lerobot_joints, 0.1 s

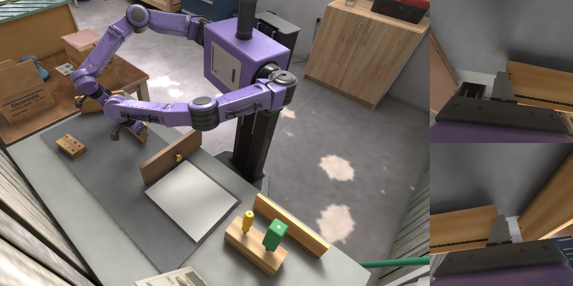R joints 110 25 36 66 101 99 -24, 544 -290 839, -36 -11 -92, 25 -97 2, 0. L joints 90 -1 75 57 87 103 35, 486 -59 837, -37 -8 -92, 24 -97 -1, 0. Torso joints 697. Base. Camera 677 723 1624, -39 -55 -74, -84 55 4
{"right_j1.pos": 109.9, "right_j2.pos": 25.1, "right_j3.pos": 35.9, "right_j4.pos": 66.1, "right_j5.pos": 100.9, "right_j6.pos": 99.4, "right_j7.pos": -24.1, "right_grip.pos": 0, "left_j1.pos": 89.5, "left_j2.pos": -0.5, "left_j3.pos": 74.5, "left_j4.pos": 57.1, "left_j5.pos": 86.8, "left_j6.pos": 103.3, "left_j7.pos": 35.1, "left_grip.pos": 0, "t1.pos": 696.9, "forward.pos": 0.0, "left.pos": 0.0, "turn_left.pos": 0.0}

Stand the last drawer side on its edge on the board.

{"right_j1.pos": 105.9, "right_j2.pos": 20.0, "right_j3.pos": 32.3, "right_j4.pos": 57.9, "right_j5.pos": 101.2, "right_j6.pos": 112.2, "right_j7.pos": -34.5, "right_grip.pos": 0, "left_j1.pos": 86.4, "left_j2.pos": -4.0, "left_j3.pos": 74.9, "left_j4.pos": 49.1, "left_j5.pos": 90.9, "left_j6.pos": 109.9, "left_j7.pos": 28.1, "left_grip.pos": 5, "t1.pos": 697.0, "forward.pos": 0.0, "left.pos": 0.0, "turn_left.pos": 0.0}
